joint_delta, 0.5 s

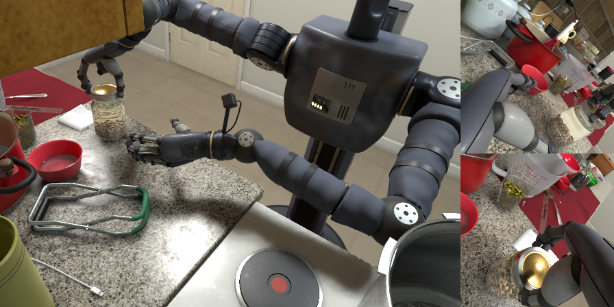R joints 137 79 -119 116 67 -107 94, 442 -473 133, 0 0 -100, 38 -92 0, 64, tips 15 7 125, 24 85 125, 7 88 126, -10 43 56, -22 42 51. L joints 72 4 -84 96 14 -30 143, 464 -292 110, -20 -96 -21, -98 21 0, 96, tips 15 12 123, 21 -106 124, 4 -106 125, -13 -107 122, -28 -103 103. Torso joints 619. Camera 887 157 559, -67 -38 -64, -56 83 9

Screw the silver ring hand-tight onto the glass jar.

R498503499500499502499502t500498500i500502500m500502500r500499500l501499500 L500499500499500500500500t500500501i500499500m500500500r500500500l500499499
